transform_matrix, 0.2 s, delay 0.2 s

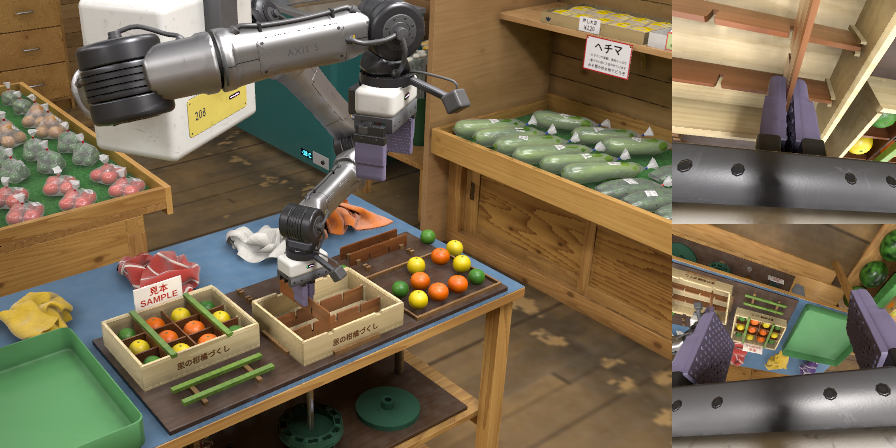R 537 -313 608, 0 0 -100, 0 -100 0, 94. L 218 77 103, 0 0 -100, -50 -87 0, 3. Base. Camera 901 -1306 1019, -36 82 -44, 92 40 0
right matrix: 1.000 0.000 0.000 0.537 0.000 -1.000 0.000 -0.313 0.000 0.000 -1.000 0.608; gripper: 0.094
left matrix: 0.866 -0.499 0.001 0.218 -0.499 -0.866 0.000 0.077 0.001 0.000 -1.000 0.103; gripper: 0.003
base: 0.000 0.000 0.000

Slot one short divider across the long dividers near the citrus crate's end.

left matrix: 0.867 -0.499 0.001 0.218 -0.499 -0.867 0.000 0.077 0.001 0.000 -1.000 0.087; gripper: 0.000
